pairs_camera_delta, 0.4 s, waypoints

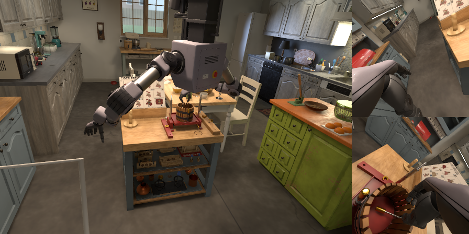R 83 -141 1864, -3 79 61, -100 2 -6, 28, tips 15 25 125, 22 68 125, 5 68 125, -11 40 66, -27 37 60. L -477 121 1288, -7 90 43, 71 35 -61, 96, tips 15 12 123, 26 -105 124, 5 -106 125, -16 -106 122, -40 -102 103. Base. Camera 1653, 7 -90 -43

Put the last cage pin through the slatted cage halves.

R: position x=+4 y=+9 z=-16 rotation rx=+1.3 ry=-7.1 rz=-3.6 grip=-1 thumb thumb_x=+0 thumb_y=+1 thumb_z=+0 index index_x=+0 index_y=+0 index_z=+1 middle middle_x=+0 middle_y=+0 middle_z=+0 ring ring_x=+0 ring_y=+0 ring_z=+0 little little_x=+0 little_y=+0 little_z=+0 | L: position x=+0 y=+0 z=+0 rotation rx=+0.0 ry=+0.0 rz=+0.1 | base forward=+0 left=+0 turn_left=+0.0
